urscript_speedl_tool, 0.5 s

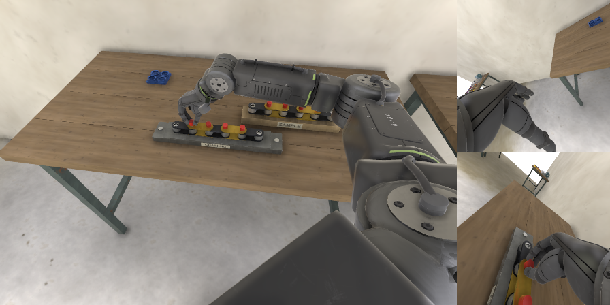R -108 452 481, -3 100 0, -89 -3 45, 9, tips 13 29 104, 20 51 105, 5 50 105, -8 36 49, -18 35 44. L -566 219 61, 0 100 0, 54 0 -84, 81, tips 13 10 103, 18 -89 104, 3 -90 105, -11 -90 102, -24 -88 86. Base. Head -33 51. Camera 521, 0 78 62, 100 0 0

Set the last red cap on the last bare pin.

speedl(in_tool([0.000, 0.000, -0.002, 0.00, 0.00, 0.00]), a=5) # right
rq_move(208) # right
set_thumb([-0.002, -0.023, 0.006]) # right
set_index([0.003, 0.016, 0.002]) # right
set_middle([0.001, 0.012, 0.003]) # right
set_ring([0.000, 0.000, 0.000]) # right
set_little([0.000, 0.000, 0.000]) # right
speedl(in_tool([0.000, 0.000, 0.000, 0.00, 0.00, 0.00]), a=5) # left
rq_move(0) # left
set_thumb([0.000, 0.000, 0.000]) # left
set_index([0.000, 0.000, 0.000]) # left
set_middle([0.000, 0.000, 0.000]) # left
set_ring([0.000, 0.000, 0.000]) # left
set_little([0.000, 0.000, 0.000]) # left
set_base([0.000, 0.000, 0.000])
set_head([0.00, 0.00])
